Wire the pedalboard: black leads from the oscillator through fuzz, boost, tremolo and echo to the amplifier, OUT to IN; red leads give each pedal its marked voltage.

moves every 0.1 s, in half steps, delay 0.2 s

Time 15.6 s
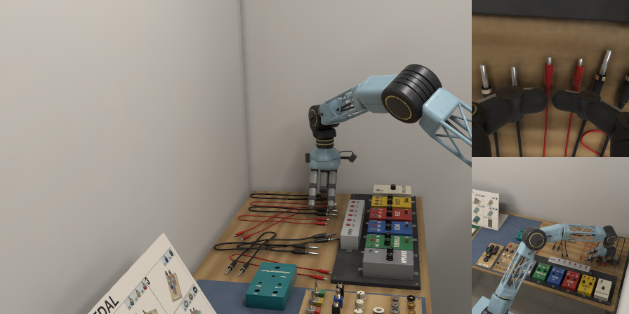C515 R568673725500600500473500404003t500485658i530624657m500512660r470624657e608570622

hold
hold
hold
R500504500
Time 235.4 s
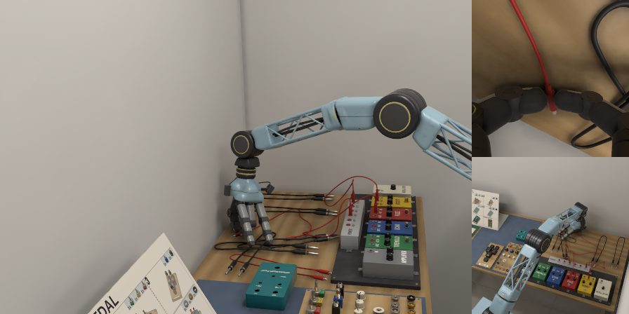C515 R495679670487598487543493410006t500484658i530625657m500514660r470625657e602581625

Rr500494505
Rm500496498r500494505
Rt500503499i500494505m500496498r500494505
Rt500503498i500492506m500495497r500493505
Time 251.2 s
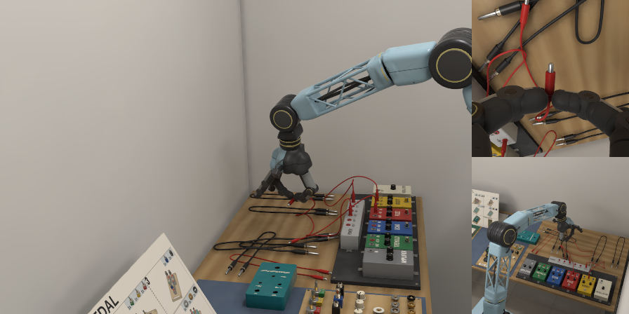C515 R537650661505597524415491552003t500485658i530608670m500511660r470595677e624543588

R527500476512428497500e560462482
R527500476510426498500e563464485
R527498476511426500500
R528498478512426502500
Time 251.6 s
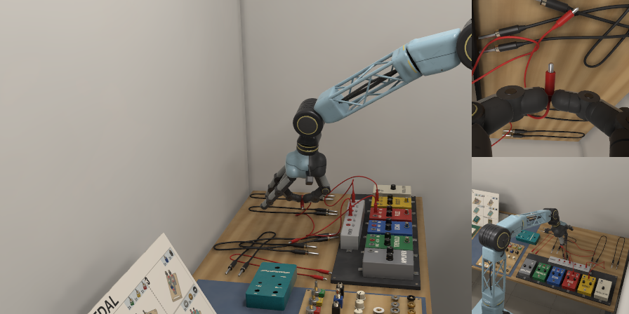C515 R542650655492595531400492497003t500485658i530608670m500511660r470595677e637534585

R526500478510432502500
R523502482508440503500
R520502485506444504500
R518502486504450505500
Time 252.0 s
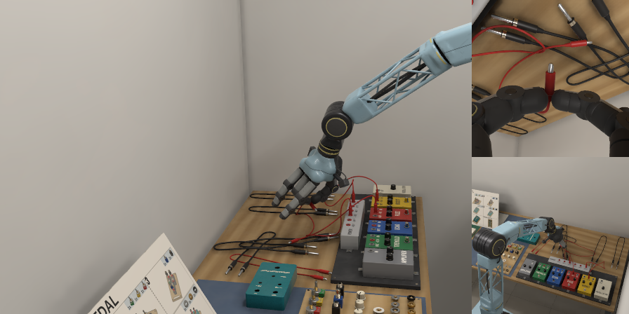C515 R547650650473592529416493446003t500485658i530608670m500511660r470595677e652528585

R517504489504458505500
R515508489504460505500
R515512489502460506500
R518520492502464504500
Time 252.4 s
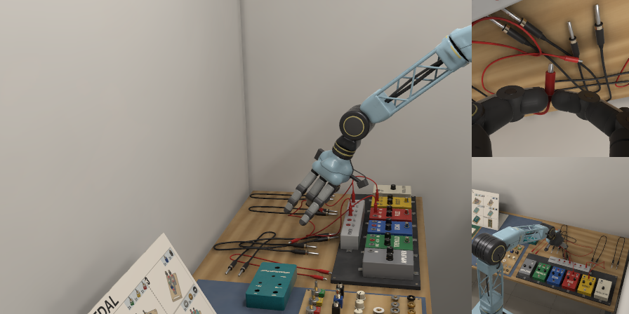C515 R551651647461590521441493419003t500485658i530608670m500511660r470595677e662525588

R518528492502468504500
R518530490502470504500
R518536492502474504500
R518548492
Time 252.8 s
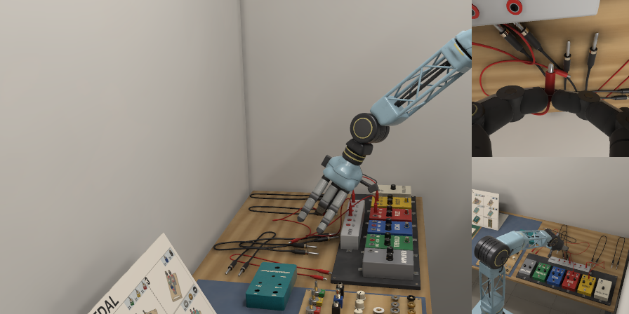C515 R554655644454588511465493407003t500485658i530608670m500511660r470595677e667525593

R517548495
R519528494
R519506494
R514494496
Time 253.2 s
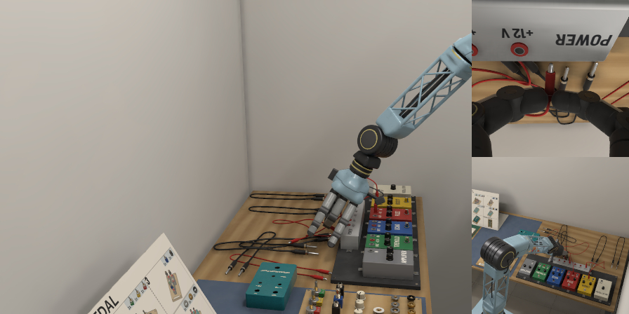C515 R558664643452587507473493404003t500485658i530608670m500511660r470595677e667526599

R508490499
R508490499
R509490496498498494500
R507490497494498485500
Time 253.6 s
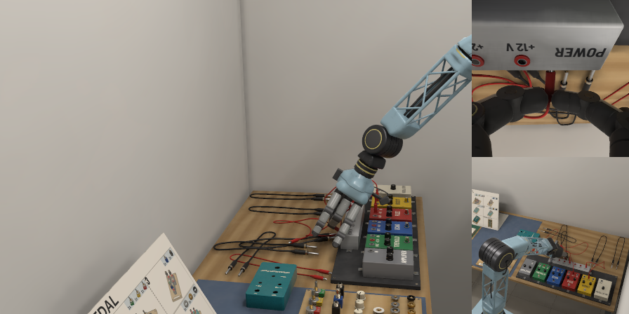C515 R561663642452587507473493404003t500485658i530608670m500511660r470595677e669525598

R504492498491498473500
R500496500490496461500
R496498502487496453500
R495500504487498449500e421530524
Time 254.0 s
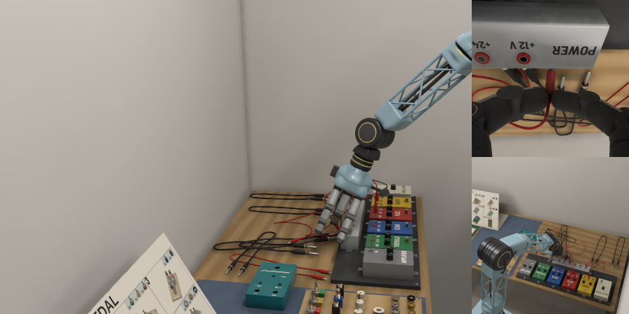C515 R563662641464593502474492404003t500485658i530608670m500511660r470595677e668525596

R496500502487498447500
R496500500487496447500
R496502502487496449500
R496504502486498450500
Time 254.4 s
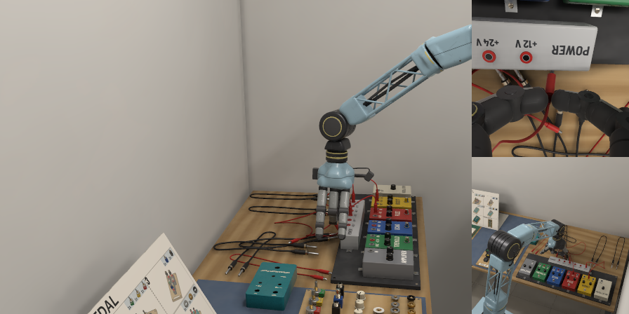C515 R563661641501600492474493404003t500485658i530608670m500511660r470595677e652531601

R496504500488498455500
R498502501494498474500
hold
hold
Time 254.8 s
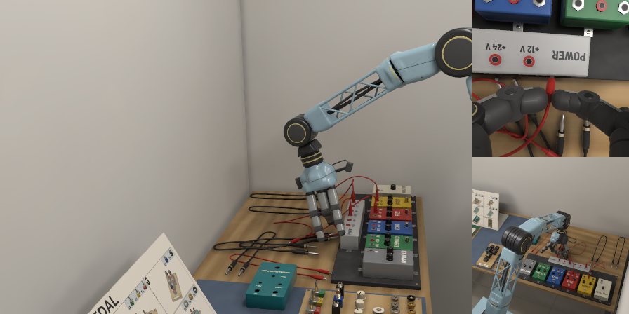C515 R563661642533593484473493404003t500485658i530608670m500511660r470595677e634542609

hold
hold
R492484501502506504500
R483464507504514509500t500508495i500503498m500489494r500504498
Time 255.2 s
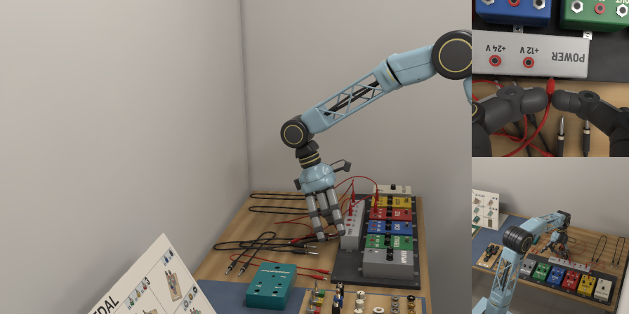C515 R563661642534592484474493404003t500485658i530608670m500511660r470595677e632544610

R490432517509522516500t500513492m500481488r500506497
R503412529511530521500t500516490i500502499m500477485r500503498
R523422551515536526500i500499500r500499500
R541448572519536525500i500498501r500497501
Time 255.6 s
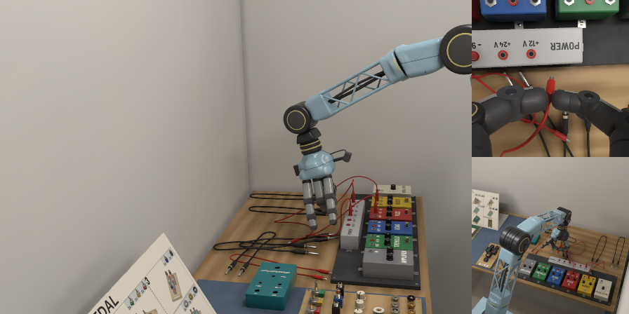C515 R560651644525596485462495408002t500486659i530610669m500511660r470599675e637540608

R553474586518536523500t500516489i500498501m500476484r500497501
R555490590519534520500t500513492i500494503m500481488r500498501
R558500593520532518500r500498501
R556506587520530516500i500494503
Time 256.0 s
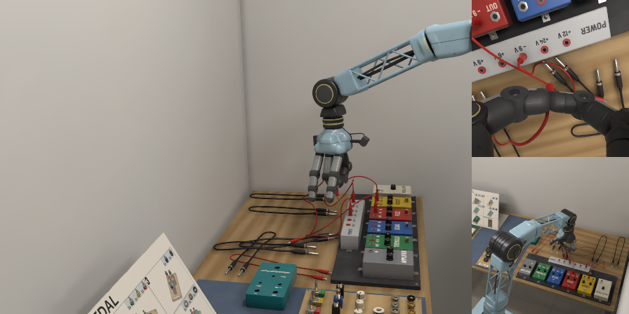C515 R569641660504600494439497421000t500489656i530608670m500506657r470596675e653531603

R543528567518522512500i500494503
R527552545514514507500i500494503
R511556521508508503500i500494503
R503546507
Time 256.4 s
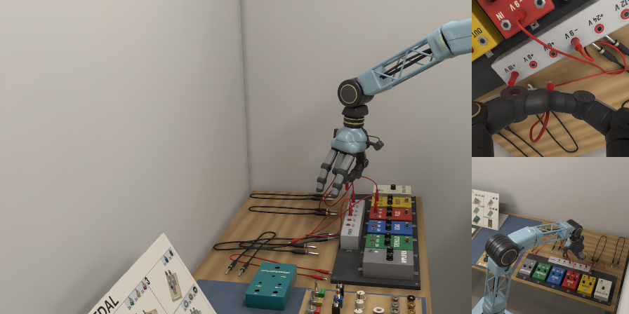C515 R579645677493600507424499435000t500489657i530600674m500506657r470595676e661528601

R499526498i500497501
hold
hold
R500500500
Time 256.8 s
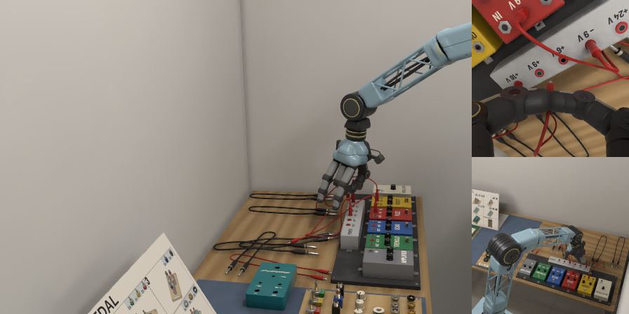C515 R580654679493599509423500436000t500489657i530595676m500506657r470595676e659529603

hold
hold
R487496501499500503500
R471494503
R457492507500500504500
